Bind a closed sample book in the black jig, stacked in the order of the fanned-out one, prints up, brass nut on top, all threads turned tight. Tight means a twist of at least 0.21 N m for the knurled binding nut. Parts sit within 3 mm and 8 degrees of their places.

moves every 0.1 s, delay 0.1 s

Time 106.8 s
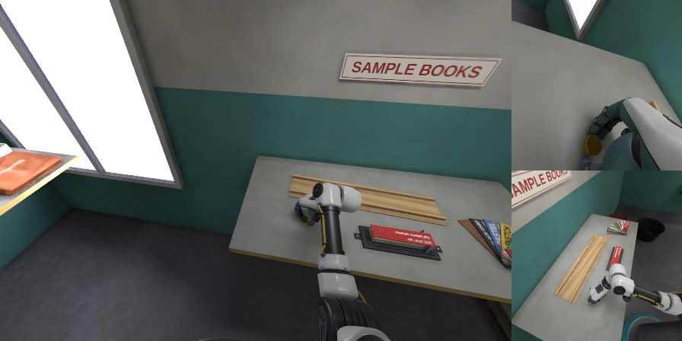C540 R543660367500600500441500580033t515522624i524570625m506570625r490540566l479539560e539621273

Rt500504500i500495500m500495500
Rt500505500i500495500m500495500
Rt500505500i500495500m500495500
Rt500501500i500499500m500499500
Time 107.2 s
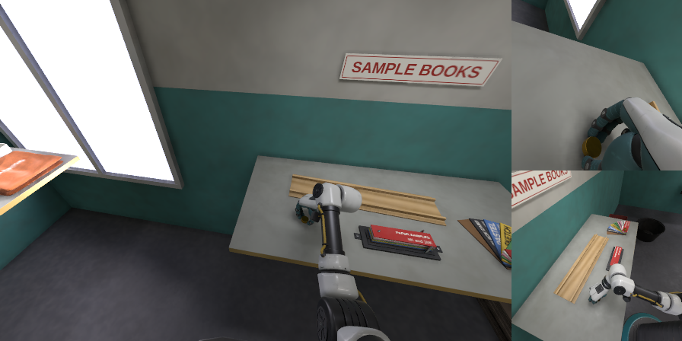C540 R543660367500600500441500580023t515526625i524564626m506564626r490540566l479539560e539621273

Rt500506499i500497499m500498499r500500499l500500499
Rt501512497i499495498m500496498r500500497l500500497
Rt501516496i499493498m500493497l501500497
Ri499493498r500500497
Rt501515496i499492498m499492497r500500497l501501497
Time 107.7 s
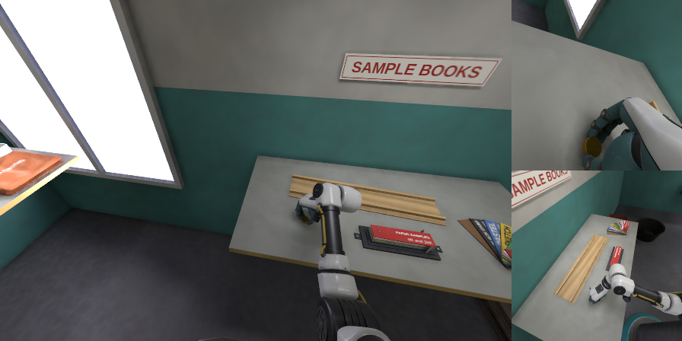C540 R543660367500600500441500580020t515528624i524563626m507563625r490540564l479539557e539621273

Rr500500497
Rr500500497
R498494500r500500497l500500498
R498485500
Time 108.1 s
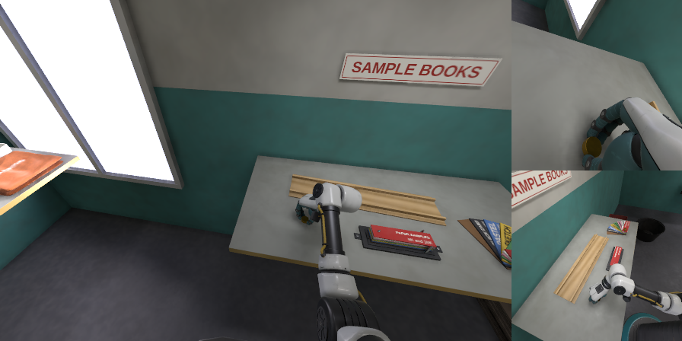C540 R543660367500600500441500581020t515528624i524563626m506563625r490540560l479540555e539621273

R499473500r500501497l500500498
R500464499
R505459497500499500500
R515457494500497501500i498492497r499501499l500501499
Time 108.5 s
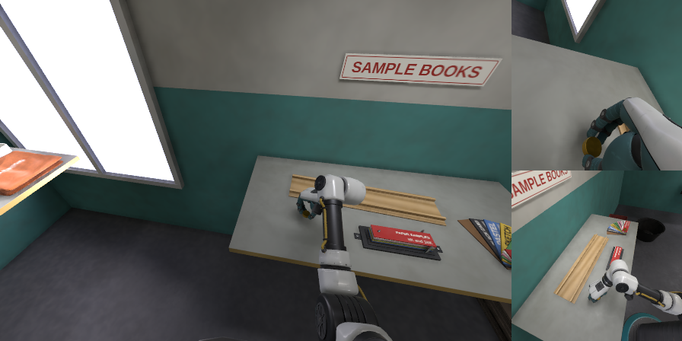C540 R543649367500600500441500580020t515528624i524563626m506563625r490541558l479540552e539619275

R529465489500495500500
R541480485499493500500
R549493482499492500500i499492498r500501499l500501499
R552497482500491500500
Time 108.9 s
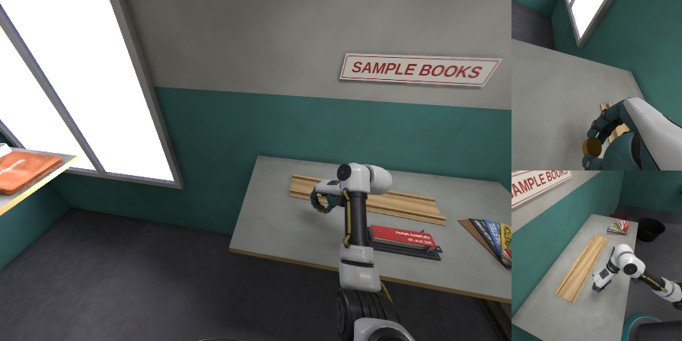C540 R556639363500600500435500576020t515528625i523563625m506562625r490541557l478541552e549618276

R551498482500491500500
R551498482500491500500
R550498482500491501500
R551498482500491500500
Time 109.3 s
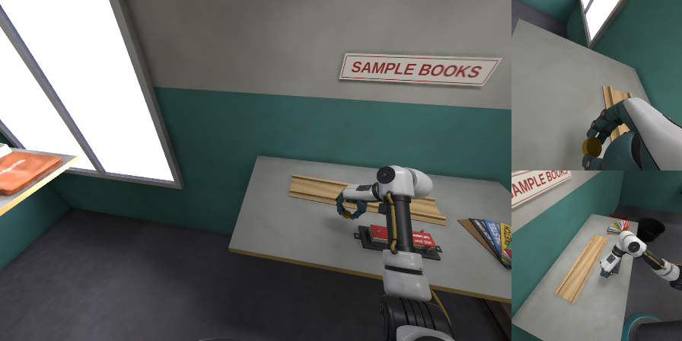C540 R576639356500600500426500567020t515528625i524563626m506563625r490542556l478542551e568616272

R548498483500492500500
R543498485500493500500
R535499487500494500500
R527502490500495500500
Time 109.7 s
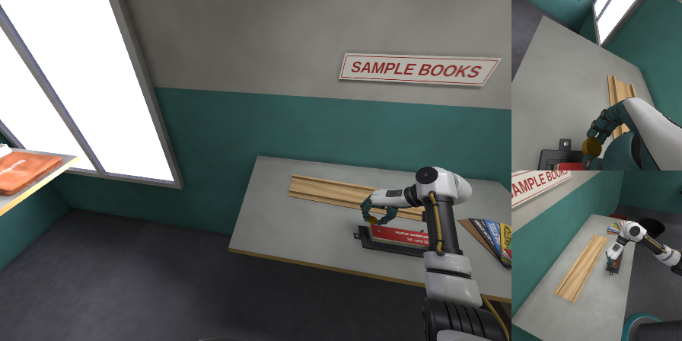C540 R595639350499600500419499559020t515528625i524563626m506562625r490542556l478542551e583609268

R517502493
hold
R500498498500500499500
hold
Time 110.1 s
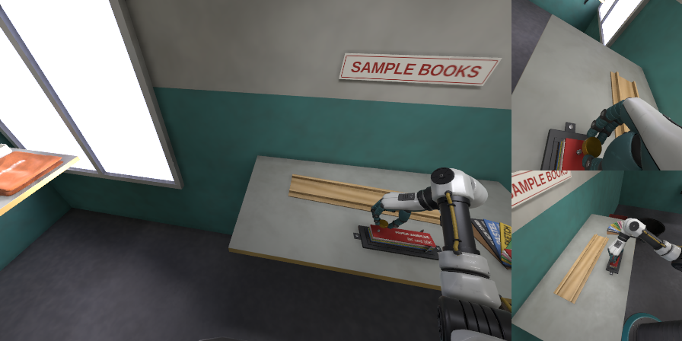C540 R601640347499600500417499556020t515528625i524563626m506563625r490542556l478542551e587606267

hold
R499499499
hold
R499501499
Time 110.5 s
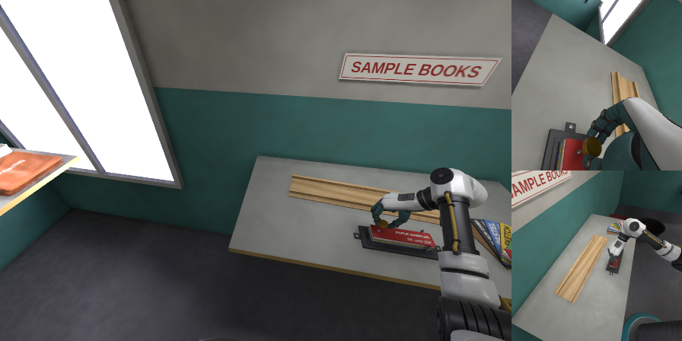C540 R601640347500600500417500556020t515528625i524563626m506563625r490542556l478542551e588606267

R499507499
R498511499
R498511499
R498506499
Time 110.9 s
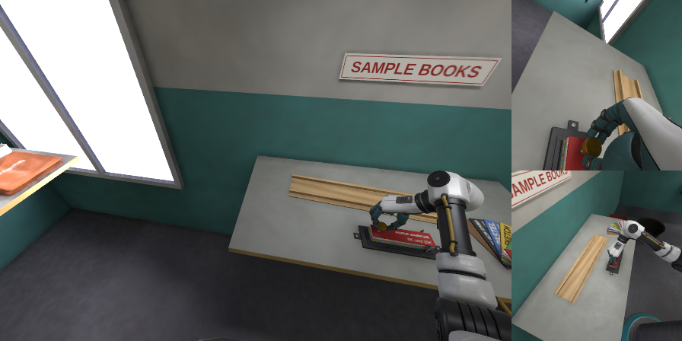C540 R601643347500600500417500556020t515528625i524563626m506563625r490542556l478542551e587607267

R499502499
R499499499500499500500
hold
hold
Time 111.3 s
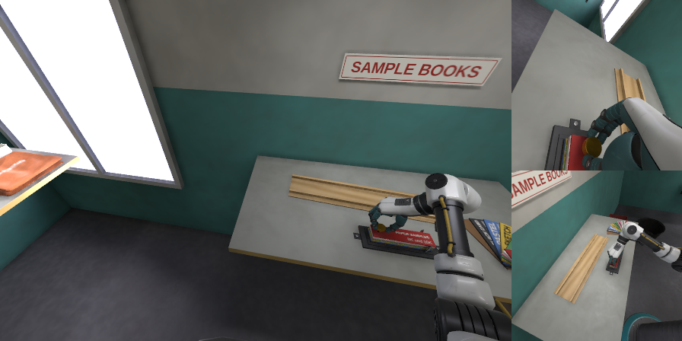C540 R601645347500600500417500555020t515528625i524563626m506563625r490542556l478542551e586607267

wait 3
R498499500
R498501500
R498502499
R499502499
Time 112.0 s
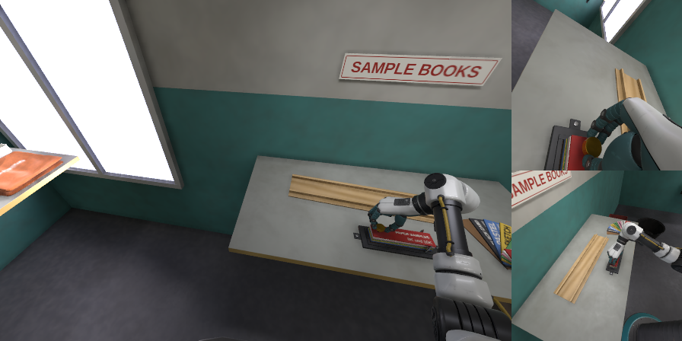C540 R601646348500600500417500555020t515528625i524563626m506563625r490542556l478542551e586607268

R499502499
R499502499
R499503498
R499498499
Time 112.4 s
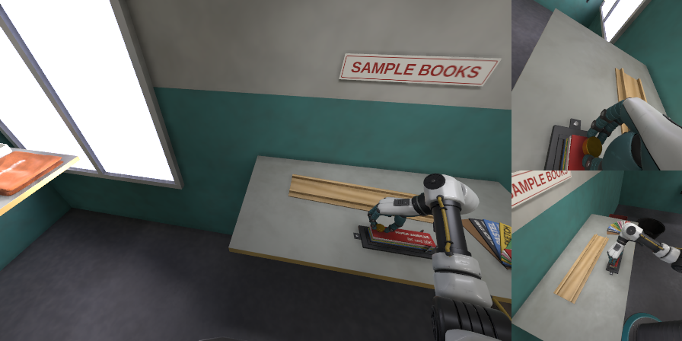C540 R601646348500600500417500555020t515528624i524562626m506563625r490542556l478542551e586607268

hold
hold
Ri498491497m501493498r500501500
hold
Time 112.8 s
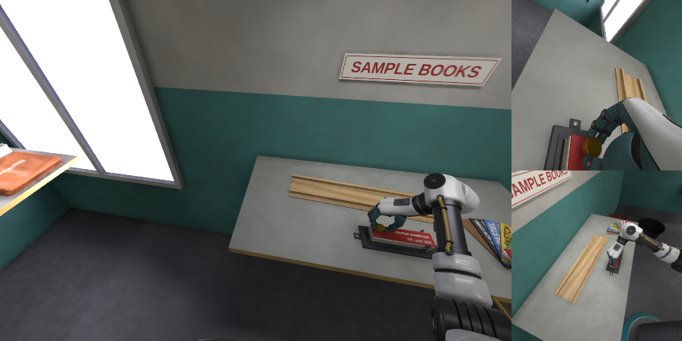C540 R601646348500600500417500555020t515528624i524563626m506563625r490542556l478542551e586607268

hold
R499499498
R499500498
hold
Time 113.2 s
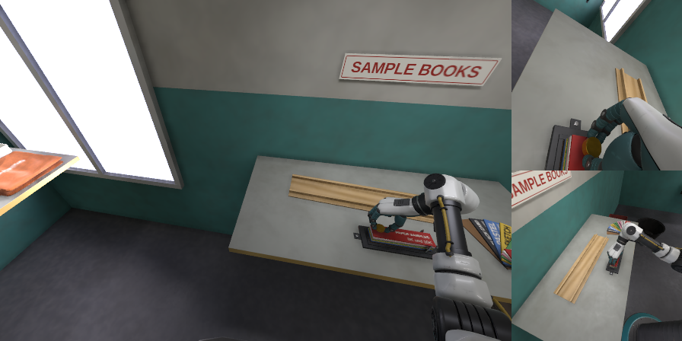C540 R601646347500600500417500555020t515527624i523562625m507563626r490543556l478542551e586607268

hold
R499498499
R499499499
R499500499
R499500499
R498500500
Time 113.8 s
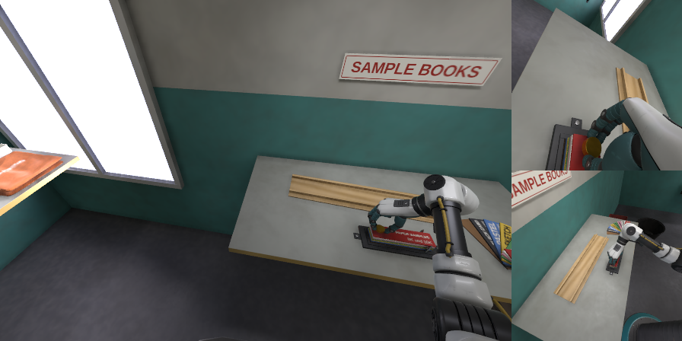C540 R601647347500600500417500555020t515527625i523562625m507563626r490543556l478542551e586608267

hold
R499500499
R499500499t502516496i499492498
hold
R498498500
hold
R499498499
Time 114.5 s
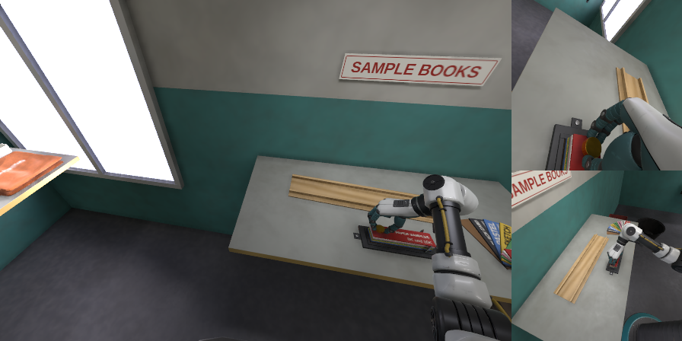C540 R601647348500600500417500555020t515527625i524562626m507562626r490543556l478542551e586608268

R500497499
hold
R499496498
R499496497
hold
R499498498
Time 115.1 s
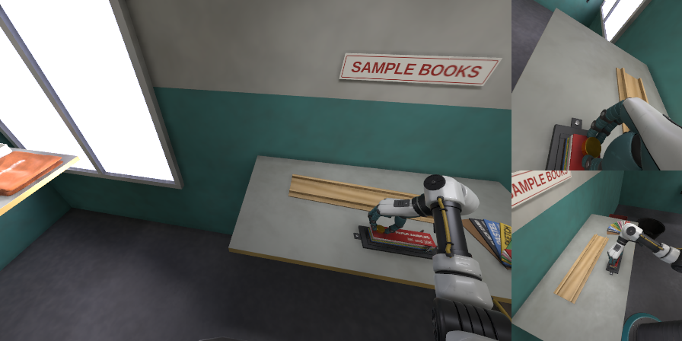C540 R601647347500600500417500555020t515527625i524562626m507562626r490543556l478542551e586608267

R498500498
R498501498
R498501499
R499502498
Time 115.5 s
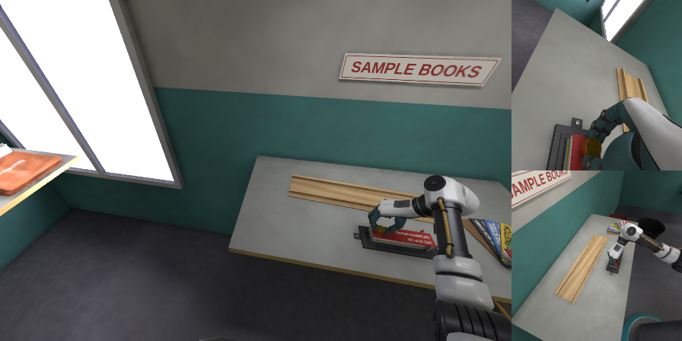C540 R601647347500600500417500555020t515527625i524562626m507562626r490543556l478542551e586608267

Rt503516496m499493497
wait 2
R499501499
hold
R499500499
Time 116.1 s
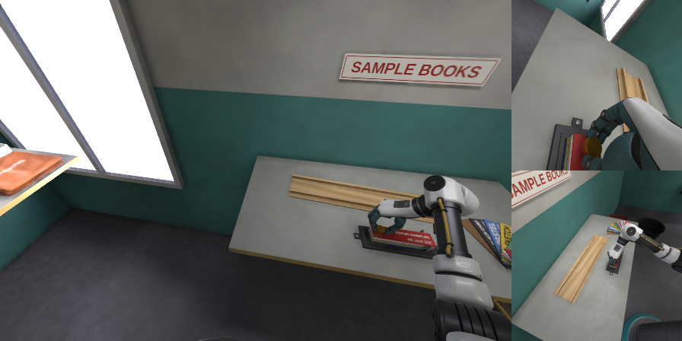C540 R601647347500600500417500555020t515527625i524562626m506562625r490543556l478542551e586608267

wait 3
R498498499
R497498499
R497498499
R496497500
R497497500
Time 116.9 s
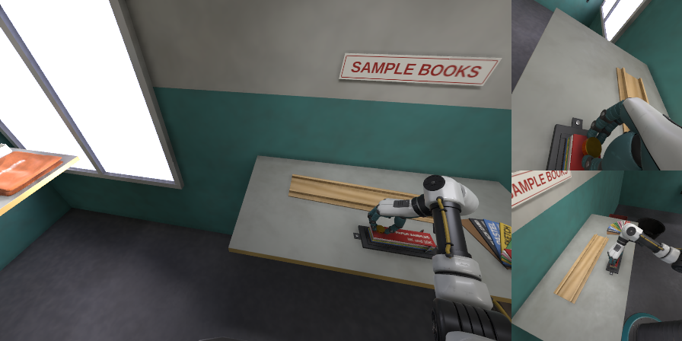C540 R601647347500600500417500555020t515527625i524562626m506562625r490543556l478542551e586608267

R499498500
R500499499
R499500499
hold
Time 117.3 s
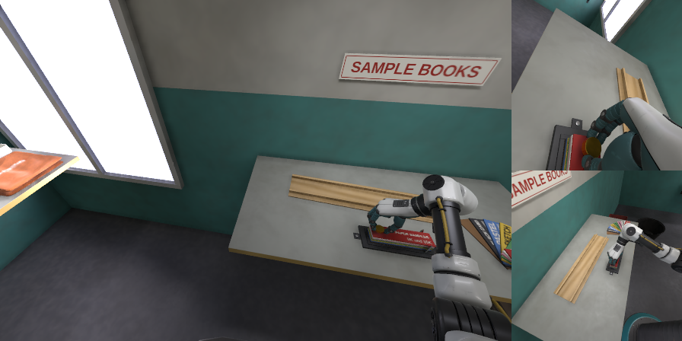C540 R601647347500600500417500555020t516527625i524562626m506562625r490543556l478542551e586608268

R499501499
R499500500
R499499501
R499498500
hold
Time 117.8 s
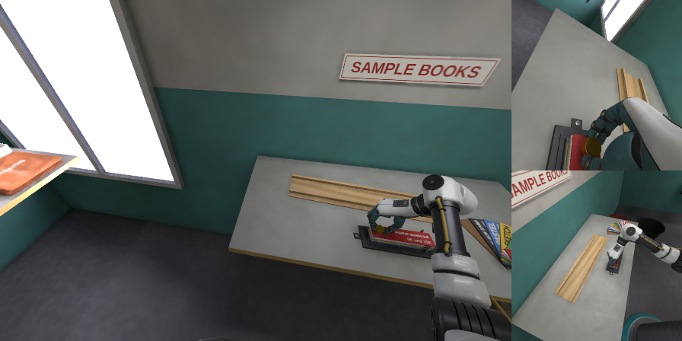C540 R601647348500600500417500555020t516527625i524562626m506562625r490543556l478542551e586608268

R499500499
hold
R499500499
hold
R501499501
hold
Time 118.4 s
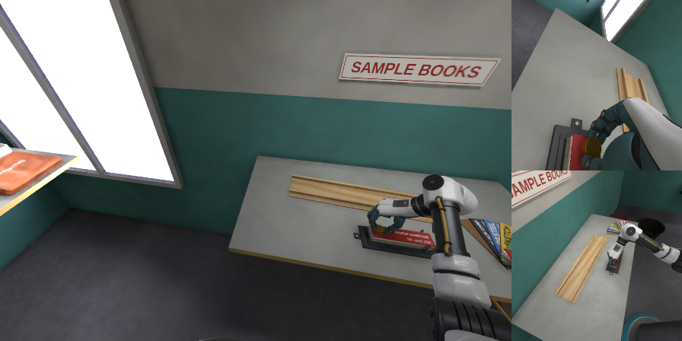C540 R601647348500600500417500555020t516527625i524562626m506562625r490543556l478542551e586608268

R501498500
R501497499
R500498498
Rt500516495m500494498
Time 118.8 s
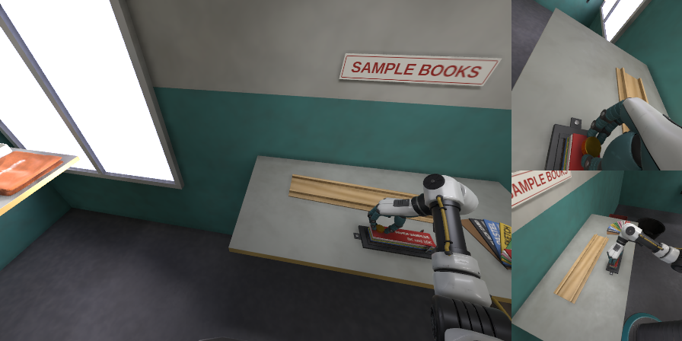C540 R601647348500600500417500555020t516527625i524562626m506562625r490543556l478542551e586607268

R499499498
R499500499
R499500499
R500500499
hold
R500499498
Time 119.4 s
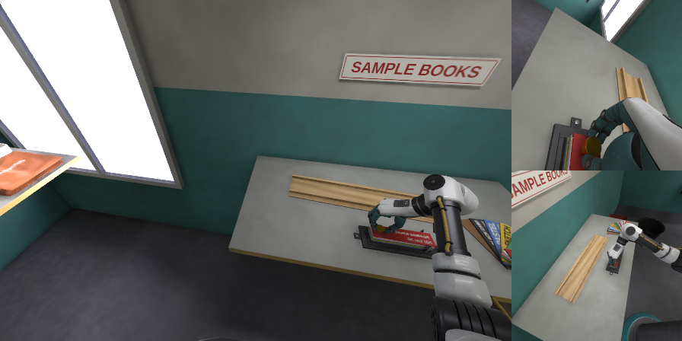C540 R601647348500600500417500555020t516528624i524563626m507562626r490543556l478542551e586607268

R500498497
R500499498
R499500499
hold
hold
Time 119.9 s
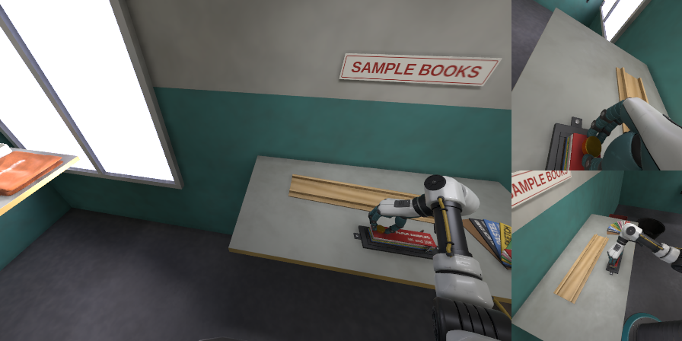C540 R602647347500600500417500555020t516528624i524563626m507563626r490543556l478542551e586607268

hold
R498499498
R498498497
hold
R498497497
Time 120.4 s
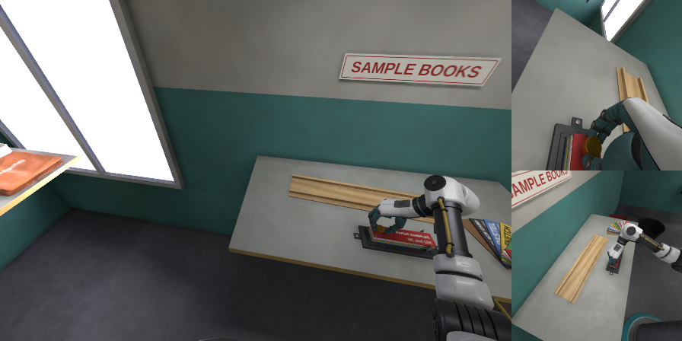C540 R601647347500600500417500555020t515528624i524563626m507563626r490543556l478542551e586608267

R497497498
R498498499
R498499500
R498500500
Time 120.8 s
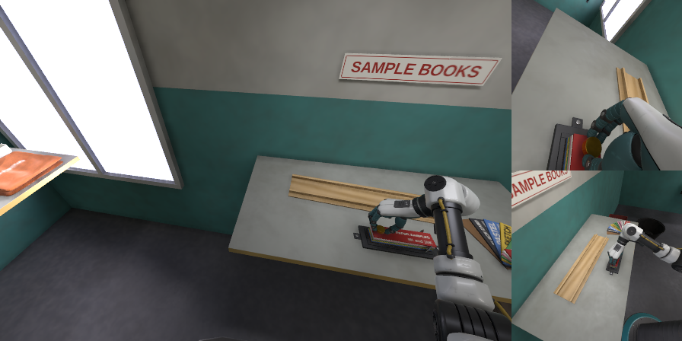C540 R601647347500600500417500555020t515528624i524563626m507563626r490543556l478542551e586608267

R498500499
R498500499
R497500498
R496499498
R498498499
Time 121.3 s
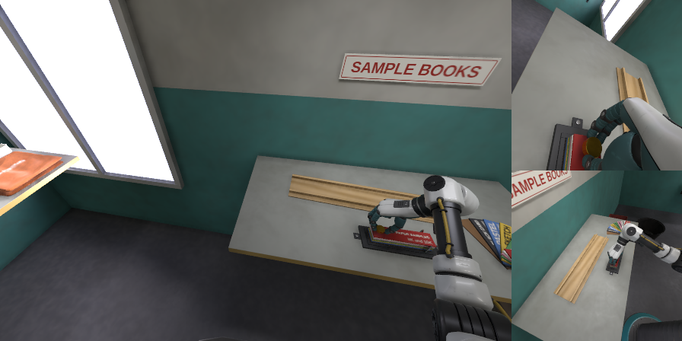C540 R601647347500600500417500555020t515527624i524562626m507562626r490543556l478542551e586608267

R499499500
hold
R499500499
hold
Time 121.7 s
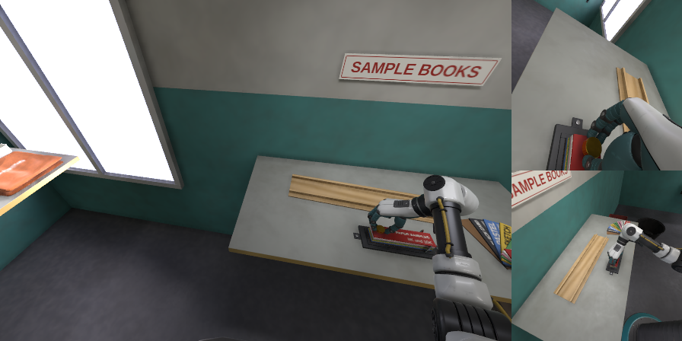C540 R601647347500600500417500555020t515527624i524562626m507562626r490543556l478542551e586608267

R498500499
R497499499
hold
R498499500
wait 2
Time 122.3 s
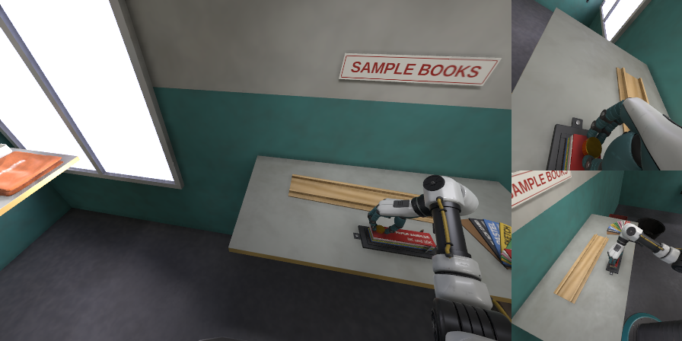C540 R601647347500600500417500555020t515527624i524562626m507562626r490543556l478542551e586608267

hold
R498498499
R497497500
R498498501
hold
R499499499
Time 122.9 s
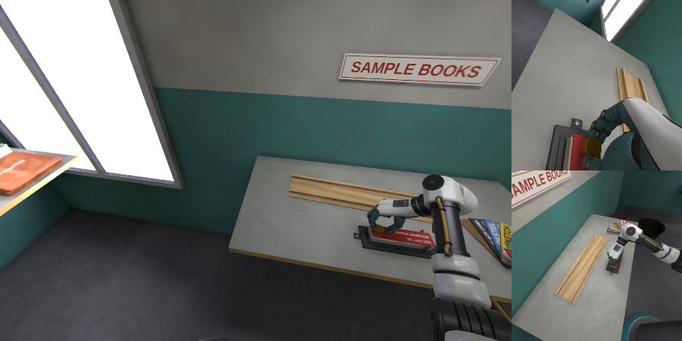C540 R601647348500600500417500555020t515527624i524562626m507562626r490543556l478542551e586608268

R499500499
hold
R498500499
R497499500
R498498500
R498498500
R498499499
hold
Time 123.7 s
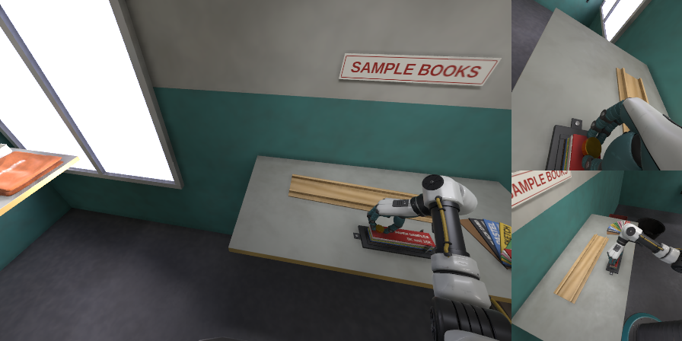C540 R600647348500600500417500555020t515527624i524562626m507562626r490543556l478542551e585608268

R499500499
R499501499
hold
R498500501
R499499500
R500499499
hold
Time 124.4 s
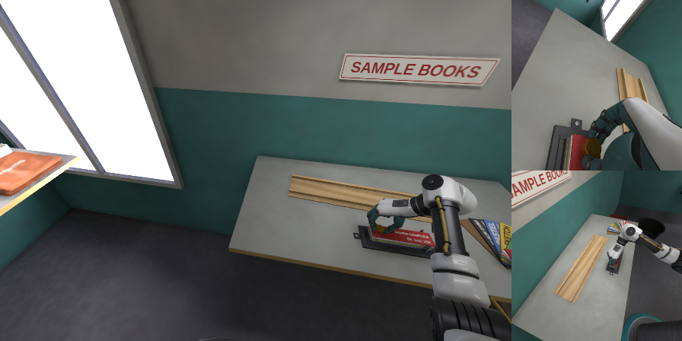C540 R601647348500600500417500555020t515527624i524562626m507562625r490543556l478542551e585608268

hold
R500500499
hold
R500498501t502516496
R501498501
R502498501
R501497499
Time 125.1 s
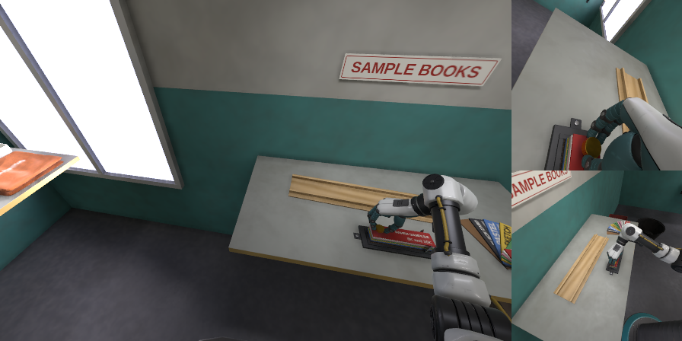C540 R601647348499600500417500555020t516527624i524562626m507562626r490543556l478542551e586607269

R499497498
R499499498
hold
R499500499
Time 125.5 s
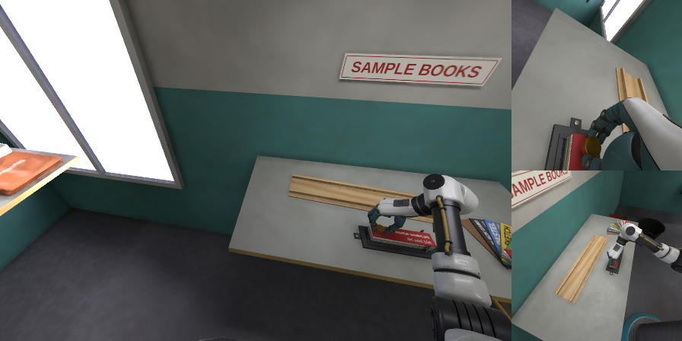C540 R601647348500600500417500555020t516527624i524562626m507562626r490543556l478542551e586607268

hold
R500500499
hold
R501499499
R501498499
R500499498
hold
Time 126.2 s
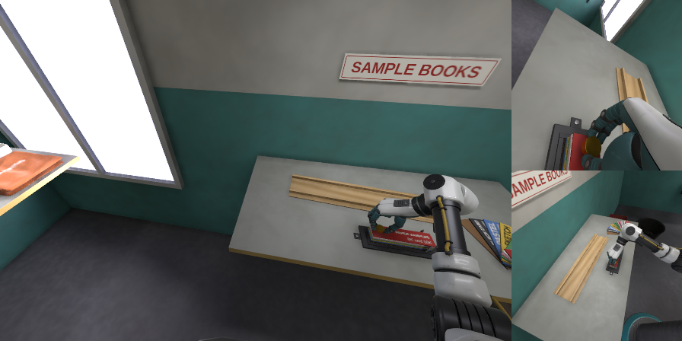C540 R602647348500600500417500555020t516527624i524563626m507562626r490543556l478542551e586607268

R499500499
R499500499t500515496i498491497m499493497
hold
R500499497
R499499498
R499499499
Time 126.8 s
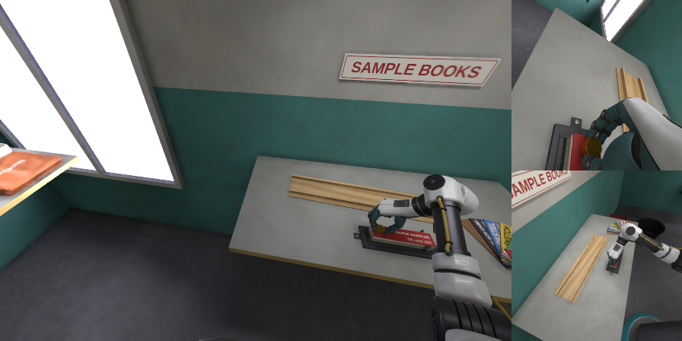C540 R601647348500600500417500555020t515528624i524562626m506562625r490543556l478542551e586607268

hold
R499500499
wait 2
R499499497
hold
R499498497
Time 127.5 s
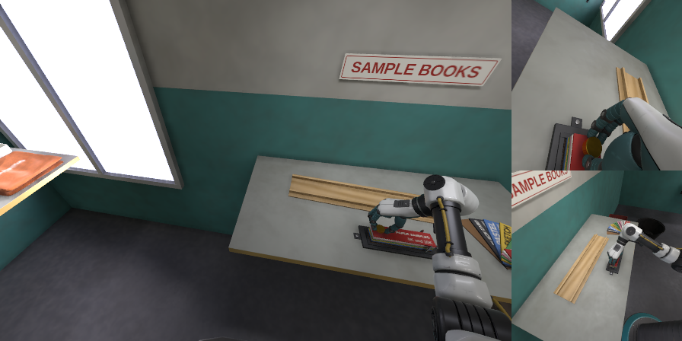C540 R601647347500600500417500555020t515528624i524562626m506562625r490543556l478542551e586608268

R499497497
R498497498
R498498499
R498499499
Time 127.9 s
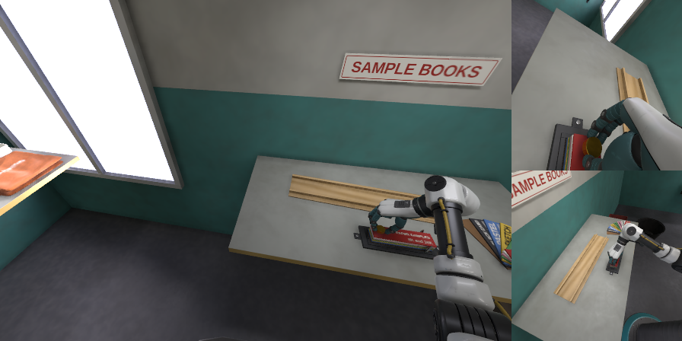C540 R601647347500600500417500555020t515528624i523562626m506562625r490543556l478542551e586608267

R499500499
R499501499
hold
R498500498
R498498498
